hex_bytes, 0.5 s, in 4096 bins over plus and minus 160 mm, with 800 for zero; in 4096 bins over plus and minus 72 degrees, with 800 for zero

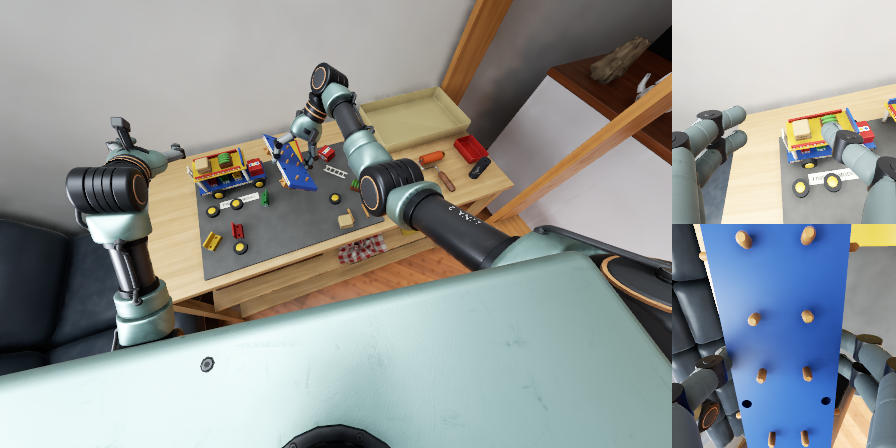R -135 512 469, -51 79 -35, 74 61 29, 81, tips 0 -49 145, 12 49 147, -12 49 146. L -421 381 397, -35 43 83, 93 27 25, 64, tips 0 41 146, 12 -40 147, -12 -40 147. Base. Camera 1512, 0 89 46, 100 0 0

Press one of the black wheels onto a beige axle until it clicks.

8008067FC80080080078E8008008008008008008008008008028047FC8008008007D88008008008008008008008008008957B6695
